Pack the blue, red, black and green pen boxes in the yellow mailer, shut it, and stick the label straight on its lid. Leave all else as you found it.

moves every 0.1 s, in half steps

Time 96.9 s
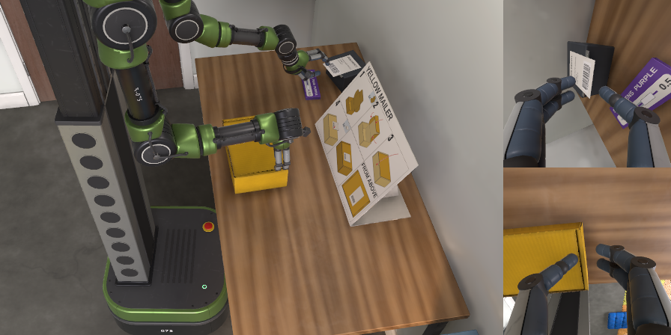C551 R520823516501600498519498402025t500478646i512520647m488520647e440755476 L561835630578550537455587478032t500525645i512476647m488476646e450754589

L528520516t500499500i500502500m500501500
L534526517t500497500i500503500m500503500
L535524516t500499501m500502501
L532520514t500499500m500501500
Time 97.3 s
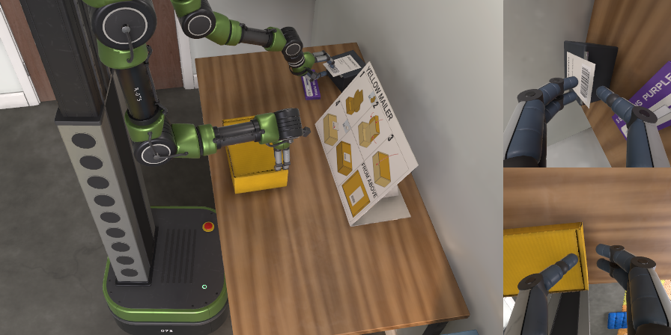C551 R520823516501600498519498402025t500478646i512520647m488520647e440755476 L567839633579550537455587478025t500522645i512480646m488479646e459752592

L522514510t500495499i500504499m500503499
L513508506t500496500i500504500m500504500
L507504503t500497501
Lt500497501i500503501m500503501
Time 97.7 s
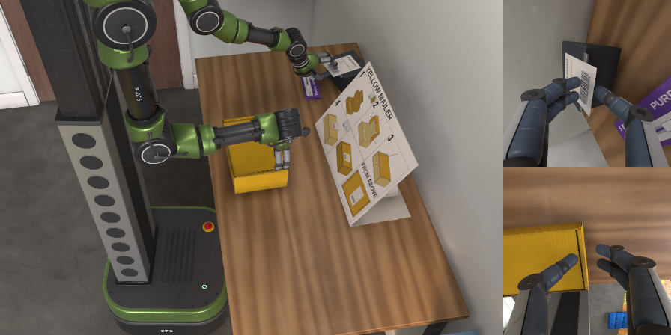C551 R520823516501600498519498402025t500478646i512520647m488520647e440755476 L570841634579550537455587478019t500518645i512483646m488482646e464751594

Lt500496501i500504501m500504501
Lt500495500i500504500m500504500
Lt500495500i500506500m500505500
L497498499t500494500i500506500m500506500
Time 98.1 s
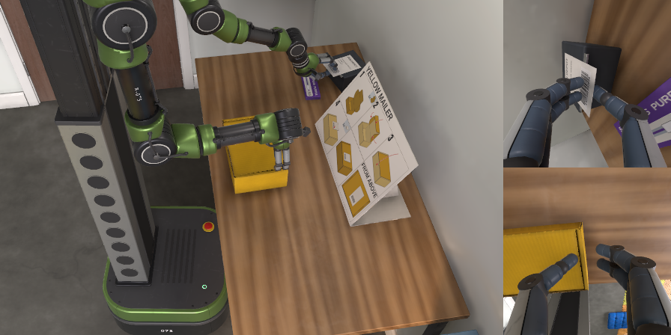C551 R520823516501600498519498402025t500478646i512520647m488520647e440755476 L570841634578550537455587478008t500512646i512488647m488487647e465751594

Lt500495500i500505500m500505500
Lt500495500i500506500m500505500
L497496499t500495500i500503500m500506500
L500490500t500498499i500502499m500501499
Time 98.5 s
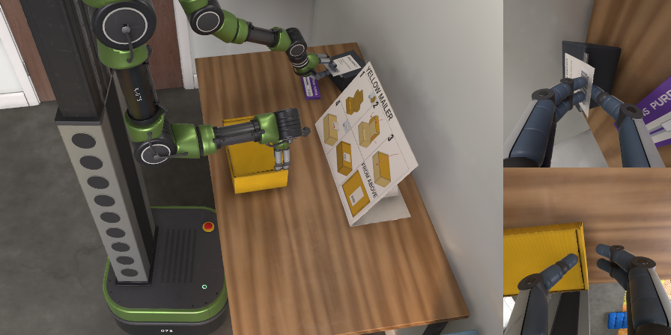C551 R520823516501600498519498402025t500478646i512520647m488520647e440755476 L570841634578550537455587478001t500509647i512491648m488491648e465751594

L504482502t500495497i500505497m500504498
L507468503t500491495i500508496m500506496
L509456504t500490495i500510496m500508496
L509446504
